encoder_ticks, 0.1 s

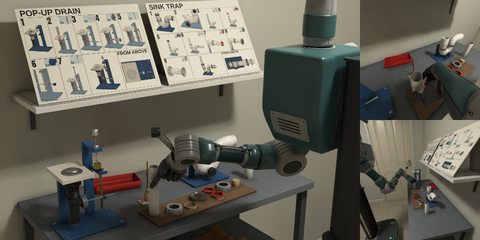R joints 30 1 -67 93 -21 -96 129, 513 130 120, 47 35 -81, 58 -81 -2, 18, tips 15 23 124, 15 69 126, 6 43 74, -10 40 66, -21 39 59. Torso joints 770. Base. Camera -657 998 757, 74 -61 -29, -64 -77 0
2386,2061,1288,3105,1811,953,3514,18,15,23,124,15,69,126,6,43,74,-10,40,66,-21,39,59,770,0,0,2048

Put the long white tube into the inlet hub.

2386,2061,1288,3105,1811,953,3514,2,15,27,124,15,64,125,6,43,74,-10,40,66,-21,40,59,770,0,0,2048
